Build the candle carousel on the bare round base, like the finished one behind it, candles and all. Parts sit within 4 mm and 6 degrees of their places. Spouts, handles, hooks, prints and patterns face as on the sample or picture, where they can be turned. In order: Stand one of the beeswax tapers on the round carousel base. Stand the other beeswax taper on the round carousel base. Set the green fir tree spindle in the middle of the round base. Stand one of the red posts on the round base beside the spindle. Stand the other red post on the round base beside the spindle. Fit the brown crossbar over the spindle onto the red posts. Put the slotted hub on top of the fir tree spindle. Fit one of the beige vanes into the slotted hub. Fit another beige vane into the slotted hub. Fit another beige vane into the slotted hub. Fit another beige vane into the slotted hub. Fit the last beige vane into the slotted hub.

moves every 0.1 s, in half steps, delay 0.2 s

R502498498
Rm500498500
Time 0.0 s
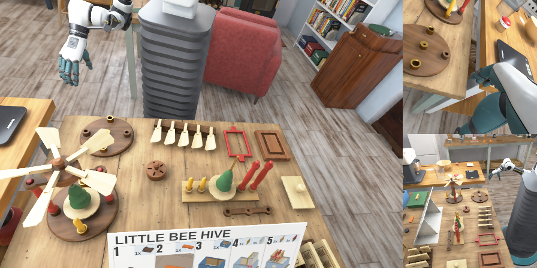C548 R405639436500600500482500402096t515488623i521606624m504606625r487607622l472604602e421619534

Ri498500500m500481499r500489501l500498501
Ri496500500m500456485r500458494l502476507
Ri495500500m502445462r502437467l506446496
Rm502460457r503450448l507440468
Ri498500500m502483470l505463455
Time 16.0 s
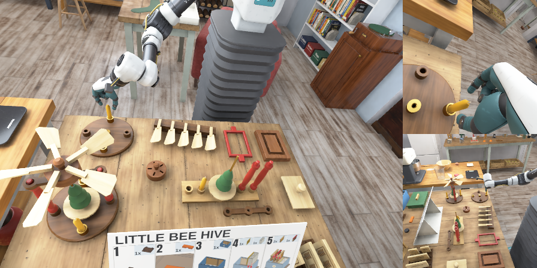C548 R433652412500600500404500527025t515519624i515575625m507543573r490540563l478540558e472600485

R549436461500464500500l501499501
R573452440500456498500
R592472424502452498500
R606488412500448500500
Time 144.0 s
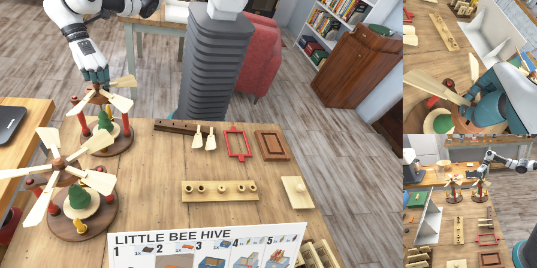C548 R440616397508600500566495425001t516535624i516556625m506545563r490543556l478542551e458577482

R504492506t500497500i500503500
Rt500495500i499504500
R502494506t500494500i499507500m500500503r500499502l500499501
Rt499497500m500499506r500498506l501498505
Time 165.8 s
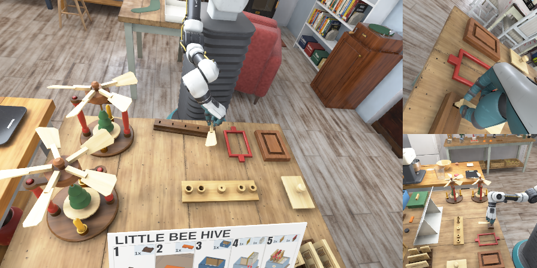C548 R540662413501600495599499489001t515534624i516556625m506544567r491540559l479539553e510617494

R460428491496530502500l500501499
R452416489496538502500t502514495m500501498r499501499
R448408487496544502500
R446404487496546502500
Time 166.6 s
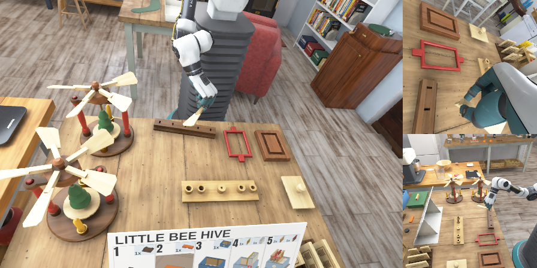C548 R524637409496600492587500450001t515535624i516557626m506546563r490542556l478541551e499618495

R436412487498558502500
R428414488498562500500
R420420488498564500500
R410424486500568500500
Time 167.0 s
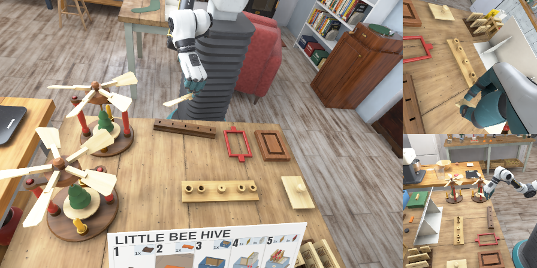C548 R510617405492599493558499419001t515535624i516557626m506546563r490543556l478542551e495614491

R400432486500572502500
R390440486500574502500
R386456488500574502500
R388472490498572502500
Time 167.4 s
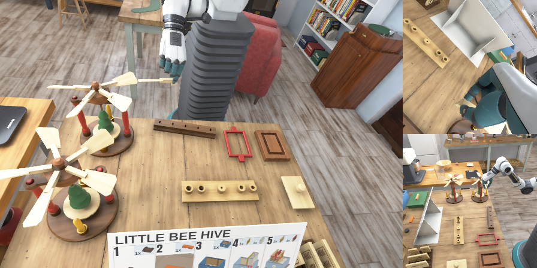C548 R492603402490599497515499401001t515535624i516557626m506546563r490543556l478542551e490608486

R394490494498570502500
R400504496498566502500
R406514498500562502500
R408520502498560502500
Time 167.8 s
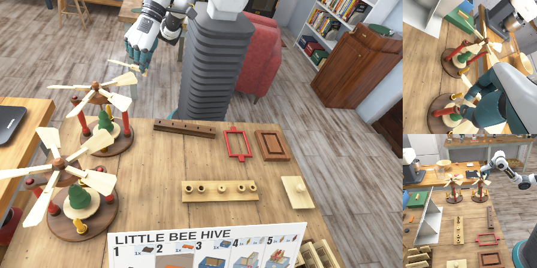C548 R469597399490599502466498406001t515535624i516557626m506546563r490543556l478542551e484601482

R410526504498558502500
R412530504498558500500
R420530502500556500500
R430530501502550500500
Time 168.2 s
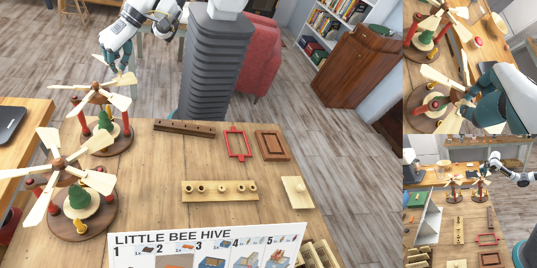C548 R450601399491599505430497429001t515535624i516557626m506546563r490543556l478542551e480597481

R448524499502540500500
R464518501502530500500
R482508500502520500500
R494502502
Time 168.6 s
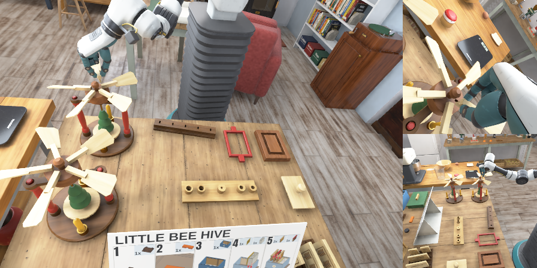C548 R436608399495599509410499457001t515535624i516557626m506546563r490543556l478542551e479591477

hold
hold
hold
R502496504
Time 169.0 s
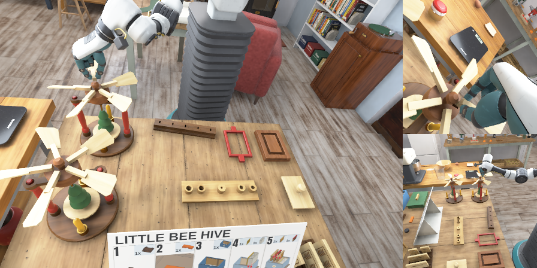C548 R433609398496599510406499465001t515535624i516557626m506546563r490543556l478542551e480588475

R502498504498498500500
R502502506494498500500
R500506508492496502500
R500510508
R502512504496498500500
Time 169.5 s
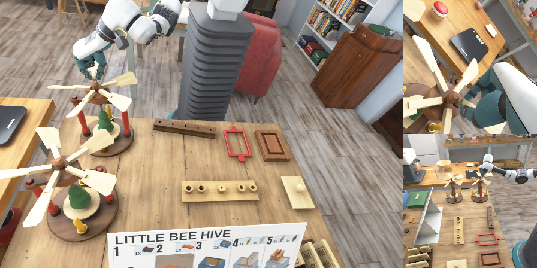C548 R433610398495600508407499464001t515535624i516557626m506546563r490543556l478542551e479590476

R502510502
R502504502
hold
hold
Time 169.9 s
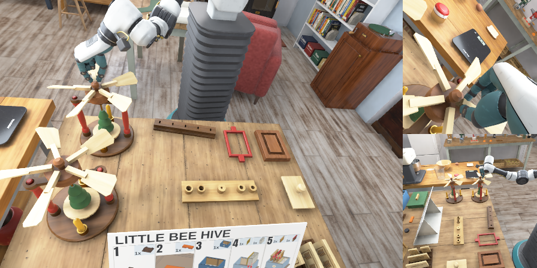C548 R433613399495600505407497463001t515535624i516557626m506546563r490543556l478542551e477593479

R502504504t503516494i503483493
R502508502498498500500
R502514502
R502518502496498500500
R502518502496498500500
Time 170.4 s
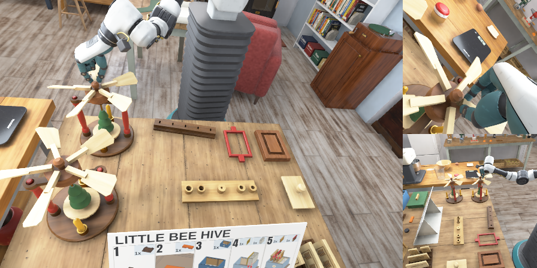C548 R433614399495600505407497463001t516535624i516556625m506546563r490543556l478542551e477594479

R502516502
hold
hold
R504502502
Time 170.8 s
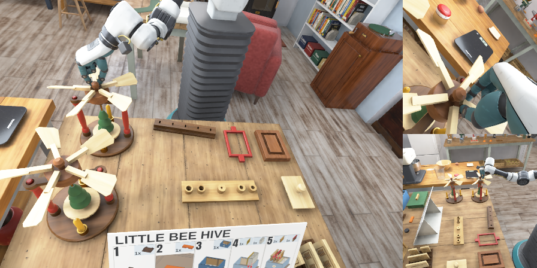C548 R433616399494600502408496462001t515535624i516556625m506546563r490543556l478542551e476596481

R502496502
R502496502500498500500
hold
hold
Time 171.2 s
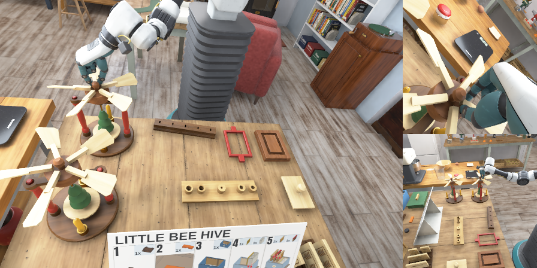C548 R433616398495600502408496462001t516535624i516556625m506546563r490543556l478542551e476596481

R504496504
R504496502502500502500t502514496i502486495
R504496502504500504500
R504494502504500504500t502513496i502487495
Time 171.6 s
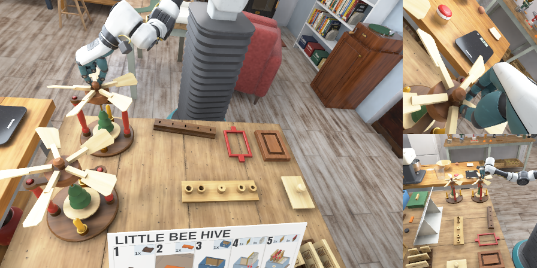C548 R433616399494600502408496461001t516535624i516556625m506546563r490543556l478542551e476596481

Ri502487495
Rt502512496
Ri502488495
hold
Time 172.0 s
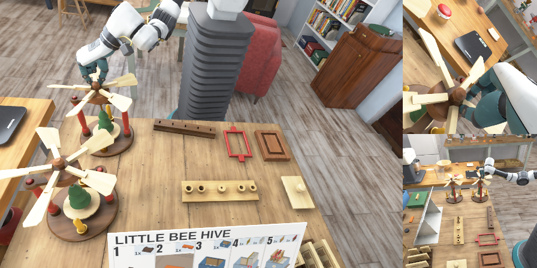C548 R433616398493600505408495461001t516535624i516556626m506546562r490543556l478542551e477596480

Ri502488496
hold
hold
R502496504
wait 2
Rt501511497
hold
R502494504502500502500
R502494502502498502500
R502494502504496502500
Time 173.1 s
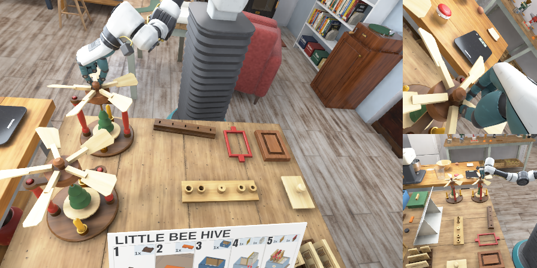C548 R433616399492600504408495461001t516535624i516557626m506545562r490543556l478542551e477596481

hold
hold
hold
Rt501506498i501493498
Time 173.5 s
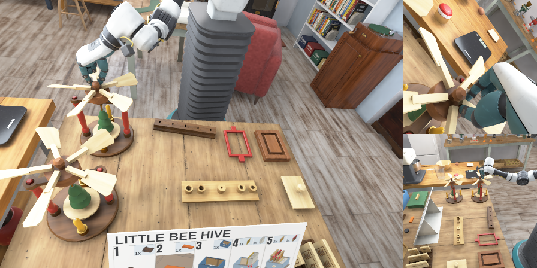C548 R433615399491599507409495459002t516535624i516557626m506545562r490543556l478542551e478595480

Rt500501500i500499500
Rt500498500i500502500
Rt500496500i500504500
Rt500493500i499508499m500500502r500499502l500499501
Rt500495500m500500504r500498504l501498503
Rt499499500i499504500m500498507r500497505l501498506
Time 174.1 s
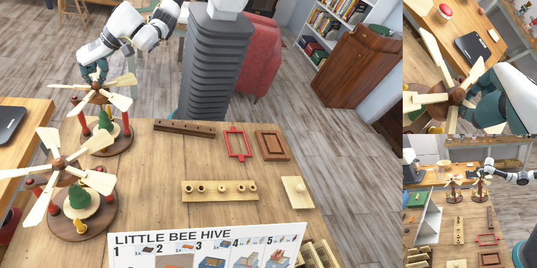C548 R433615399491599507409495459005t516532624i516559626m506545562r490543556l478542551e478595480

Rt500501500m500497506r500499506l500499504
Rm500499506l500500502
R502494502m500500505r500501503l500500502
Rm500501503r500500502
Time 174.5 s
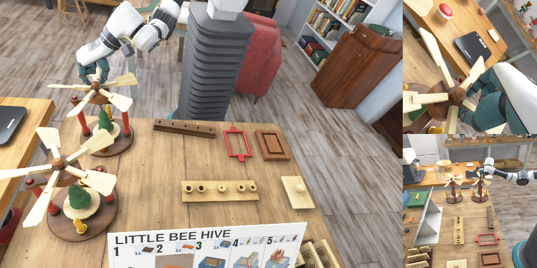C548 R433615399491599507409495459012t515528624i515566626m506544568r490541560l478540555e478595480

Rm500501502r500500502
Rl501500501
Rm500500501r500499501
Rl501500501
Rt500496500i500503500l500499501
R502486502t500490500i500509500
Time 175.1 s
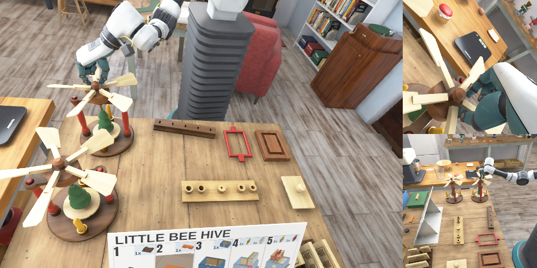C548 R433615399491599507409495459011t515529625i515566626m506544574r490540566l479540559e478595480

R502474502t500491500
R504448502
R504426502
R504410502
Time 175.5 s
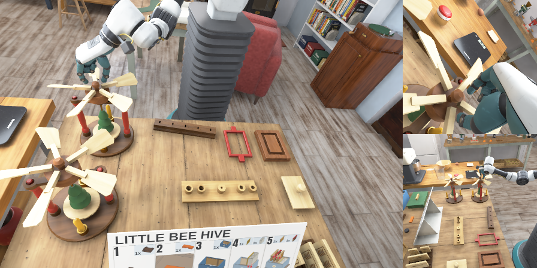C548 R433612398491599507409495459023t515520625i515574626m506543574r490540566l478539560e478594479

R504406502
R502424502
R502444502
R502470504
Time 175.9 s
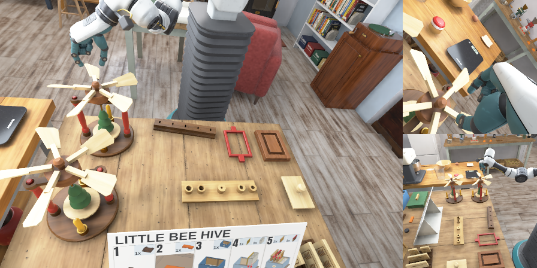C548 R434596398491599506409495459025t515519625i515574626m506543574r490540566l478539560e479587475

hold
hold
R502496502
hold
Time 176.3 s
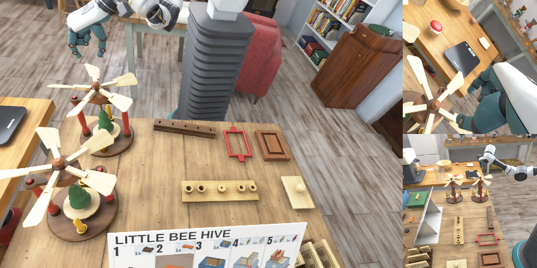C548 R434591398491599507409495459025t515519625i515574626m506543574r490540566l478539560e480583473

hold
hold
hold
hold
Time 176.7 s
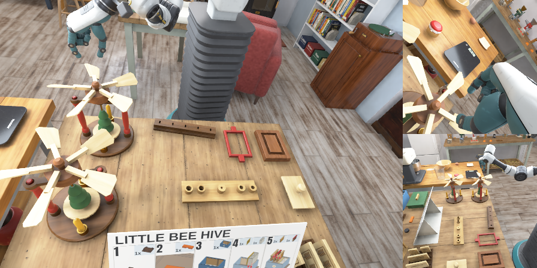C548 R434591398491599507409495459025t515519625i515574626m506543574r490540566l478539560e480583473

hold
hold
hold
hold
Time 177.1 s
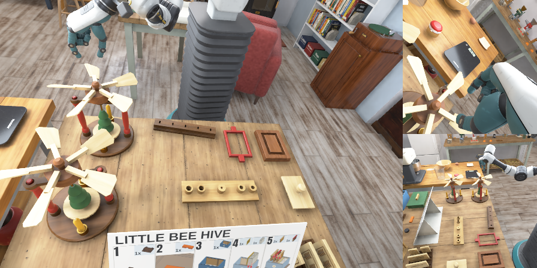C548 R434591398491599507409495459025t515519625i515574626m506543574r490540566l478539560e480583473

done
